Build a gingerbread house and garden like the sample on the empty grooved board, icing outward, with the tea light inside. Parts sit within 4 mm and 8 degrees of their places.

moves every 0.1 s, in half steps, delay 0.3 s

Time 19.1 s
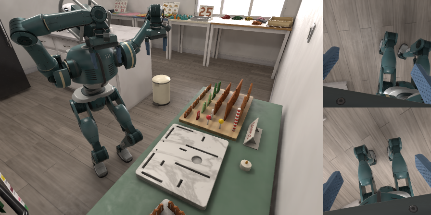C534 R438581459500600500420500439110e365539444 L494584520500600501421500438110e491547593

hold
R500496500 L500496500
R500486500e500484500 L500484500e500484500
R500470500e500468500 L500470500e500468500
R500456500e500456500 L500456500e500456500
R500446500e502454502 L500448500e498454498
R500446500e502454502 L500446500e498452498
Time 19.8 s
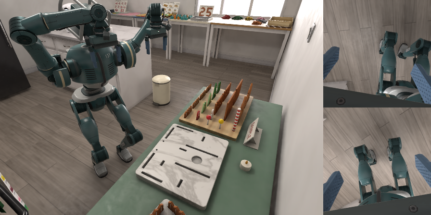C534 R438578459500600500421500439110e365538444 L494582520500600501421500438110e491546593

R500450500e502456500 L500450500e498454500
R500456500e500456500 L500456500e500456500
R500460500e500456500 L500460500e500458500
R500460500e500456500 L500458500e500458500
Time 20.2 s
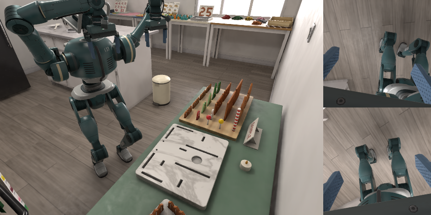C534 R438568459500600500421500439110e365528445 L494571520500600501421500438110e491537592

R500458500e500458500 L500458500e500458500
R500458500e500458500 L500458500e500458500
R500460500e500458500 L500460500e500458500
R500466500e498458498 L500466500e502460502
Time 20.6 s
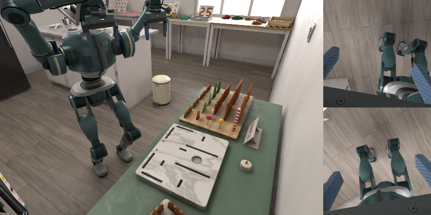C534 R438559459500600500421500439110e365519445 L494562520500600500421500438110e491528592

R500478500e498468496 L500478500e504470502
hold
hold
hold
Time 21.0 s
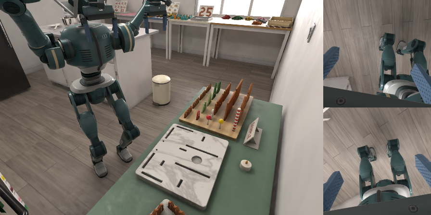C534 R438551459500600500421500439110e365511445 L494555520500600501421501438110e491519592

hold
hold
L500500500 B502499500
B507497502
B515492505
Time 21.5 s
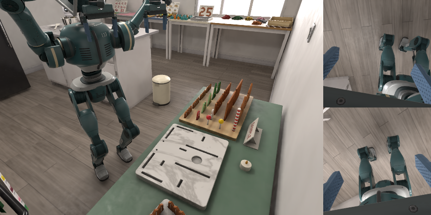C534 R438551459500600500420500439110e365509444 L494554520500600501421500438110e491517593

B524488507
B533483510
B540480512
B547477514
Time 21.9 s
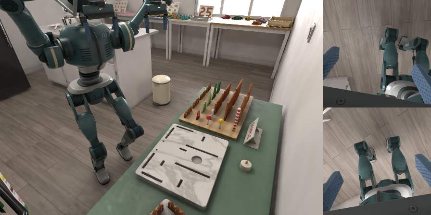C534 R439550456500600500421500439110e366509441 L495554517500600500422500438110e491517590

B553474515
B558471517
B561470518
B563469519
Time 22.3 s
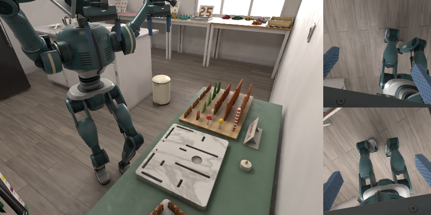C534 R446550438500600500423500436110e373509423 L499554501500600500424500435110e493517576

B565468519
B565468519
B564469519
B561470518
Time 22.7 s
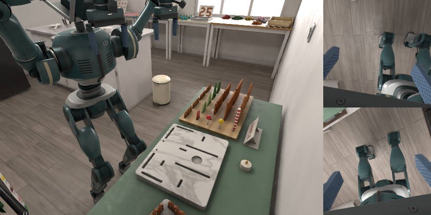C534 R457550413500600500427500432110e384509395 L507554479500600500428500431110e497517554

B557472517
B552474516
B547477514
B540480512
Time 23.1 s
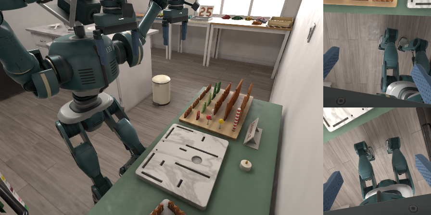C534 R470551388500600500431500428110e398509366 L516554456500600501431500427110e502517531

B532484509
B524488507
B516492505
hold
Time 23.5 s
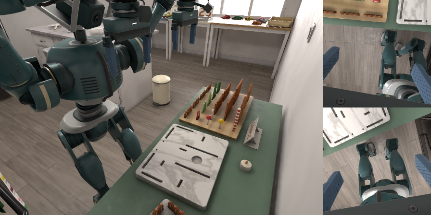C534 R480551370500600500433500425110e410509344 L523554440500600501434501425110e506517513

hold
hold
hold
hold
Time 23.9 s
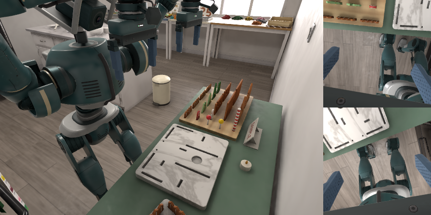C534 R483551365500600500434500425110e414509336 L525554436500600501435501424110e508517507

hold
L502500502
L507500509498496500500
L517502516494490499500
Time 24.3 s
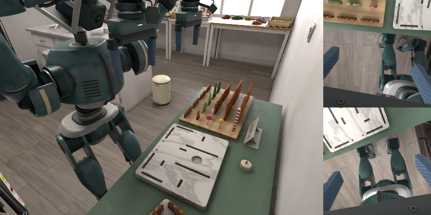C534 R482551366500600500434500425110e414509337 L525554436500600501435501424110e508517507

L528504525492486499500
L537508532490482499500e501530534
L543514538488478501500e498538540
L548520545486476503500e502552544
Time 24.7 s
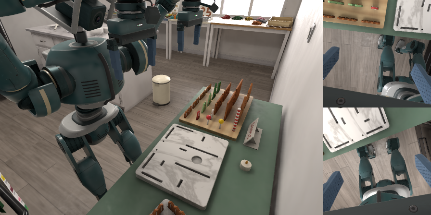C534 R482551366500600500434500425110e414509337 L527554438500600498439499421110e508519509

L552528547484474503500e508564545
L554540547484474505500e512574543
L552552541483474506500e519582536
L553562531485476509500
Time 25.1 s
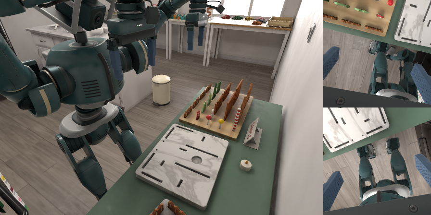C534 R482551366500600500434500425110e414509337 L537558447500599488452490413110e509528517

L551572517487478511500
L546582500487482513500e538602503
L540586480489488511500e545602488
L532586457493492511500e551596471
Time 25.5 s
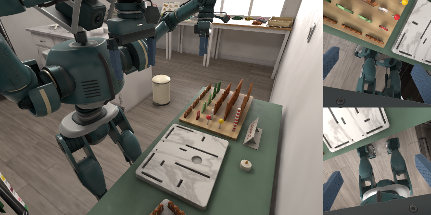C534 R482550366500600500434500425110e414509337 L548569455498597476469477408110e512545525

Re502500500 L524582436497498508500e554586455
L517578419499502506500e560574439
L509562402502508500500e559558427
L500554394506510497500e558548415
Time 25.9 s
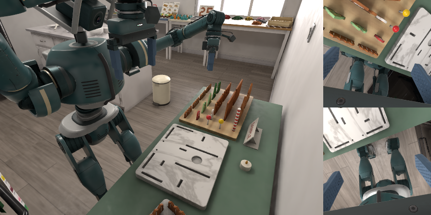C534 R482550366500600500434500425110e414509337 L556586449492595469480468408110e521565523

L492542389507514491500e555530407
L488530388509514487500e549516404
L484518394510514483500e541502407
L481508400510516479500e535488409
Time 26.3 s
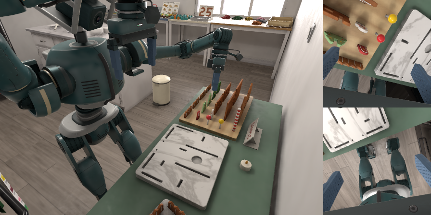C534 R482550366500600500434500425110e414509337 L558599429490595472475470408110e534579508

L480502408510516477500e528478412
L481496418508512477500e521472422
L482492430508512477500e515472429
L485492442506510476500e509470441
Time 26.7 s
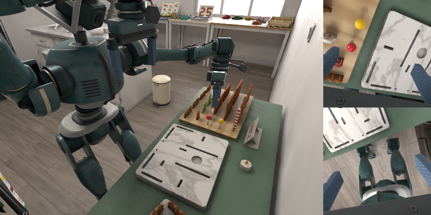C534 R482551366500600500434500425110e414509336 L555603408500598480461481410110e543580488

L488492453506508478500e505474446
L491490463504506482500e504476460
L492492473503506486500
L495496484
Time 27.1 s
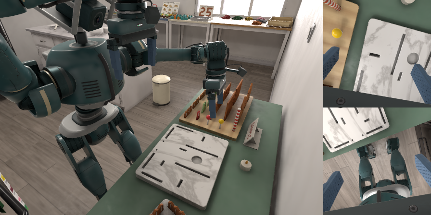C534 R482551366500600500434500425110e414509337 L552602394515598486453494412110e546574473

L499498492500500496500
hold
L500500502500500500500
hold
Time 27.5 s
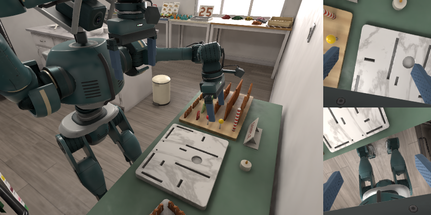C534 R482551366500600500434500425110e414509337 L550600388522597487450500414110e547570466

L500500500500500500460
R490500495 L507502491500500500460
R475500488 L518504480500500500460
R458500478 L529516465500500500465
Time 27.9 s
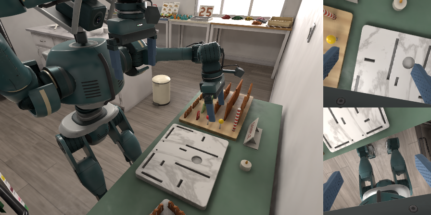C534 R482550366500600500434500425110e414509337 L550600389523597487450500413109e547570466

R444500471e446504475 L538534453
R431498464e431508470 L548554442
R419498458e421516467 L554564437
R412500456e417524466 L556572433498500500500
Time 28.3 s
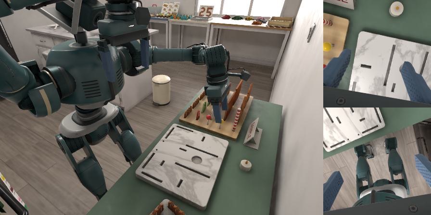C534 R476551363500600500434500425110e410510334 L555602383522597487450500413073e547571462

R410500454e415530468 L556574433
R410500454e416536472 L549574442498500500500
R412500454e420542475 L541570452
R419500458e430542479 L529562467
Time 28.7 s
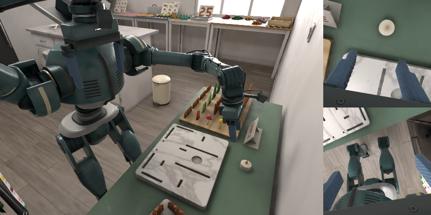C534 R459550354500600500434500425110e394513327 L566616370522597487450500413060e545575452

R431498466e441538485 L518550482
R444498473e455532490 L509532493
R458498478e467526493
R473500485e480516496
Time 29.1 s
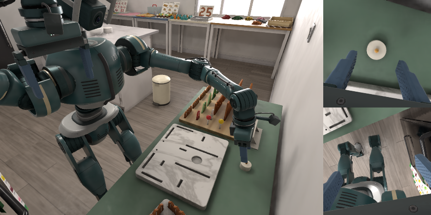C534 R442550345501600501434501425110e377521322 L574630362522597487450499413060e542580441

Re492506499
R498500500
hold
L500500500
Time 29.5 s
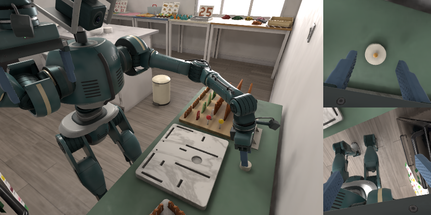C534 R434550341500600500434500425110e369527320 L575632361522597486450499413060e541582440

L504510498
L508524497
L510534497500498502500
L511536495
L509528495
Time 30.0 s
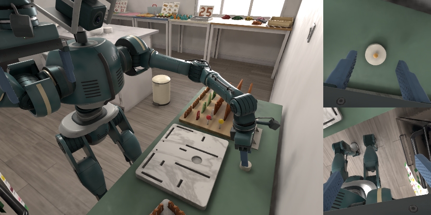C534 R434550341500600500434500425110e369527320 L575633361522597486450499413060e541582440

L504520496
L502510500
hold
hold
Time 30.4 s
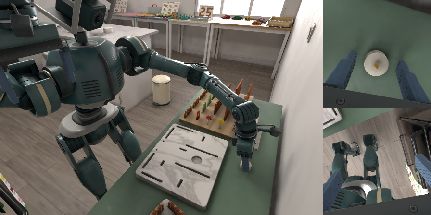C534 R434550341500600500434500425110e369527320 L577640360521597486451498413060e540585438

L500500500500500498471
hold
hold
L500500500
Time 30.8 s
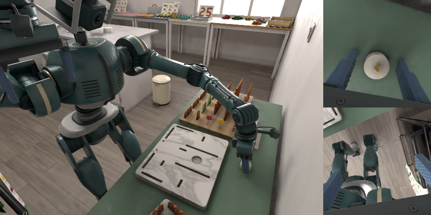C534 R434550341500600500434500425110e369527320 L577641360521597486451499413060e540586437

hold
hold
hold
L500488500
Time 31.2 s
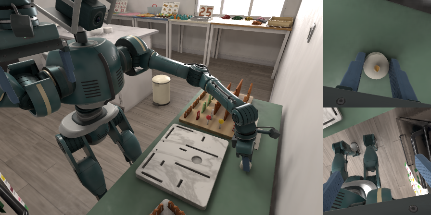C534 R434550341500600500434500425110e369527320 L577641360522597487451499413036e540586438

L500472500
L486458503
L465454505
L441458509e512482523
L417468512500500502500e512488525
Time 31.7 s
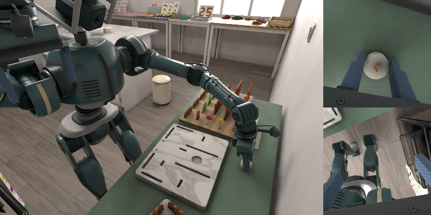C534 R434550341500600500434500425110e369527320 L577639360522597486451499413036e540585438

L402480515e510494525
L396488515
L394492514
L394498516
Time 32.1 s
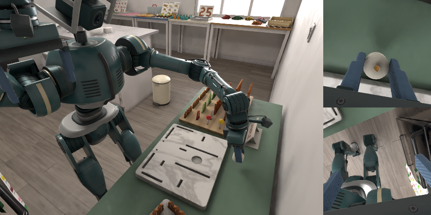C534 R434550341500600500434500425110e369527320 L566630362522596486451499413036e542582443

L404508515
L419518511502500504500
L445528505
L474536504
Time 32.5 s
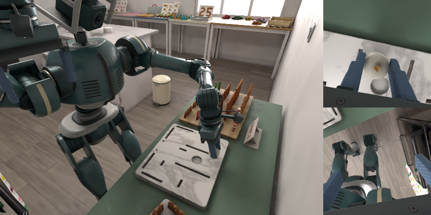C534 R434550341500600500434500425110e369527320 L545628365522597486451499413036e543583445

L492530501500500500500
hold
hold
hold
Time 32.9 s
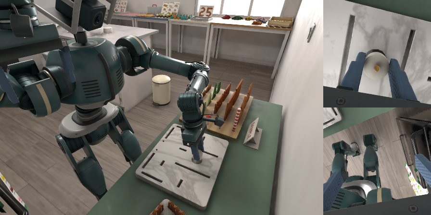C534 R434550341500600500434500425110e369527320 L533633366521597487451499413036e542586444

hold
L502502500e502494502
L502506498498500498500
L502510498
L500512500
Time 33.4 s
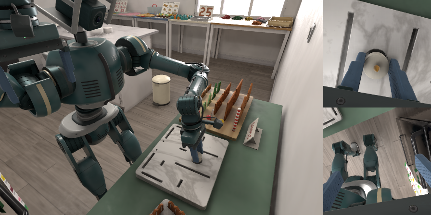C534 R434550341500600500434500425110e369527320 L533635366521597487451499413036e542587444

L498512500
L500512500
L500510500
hold
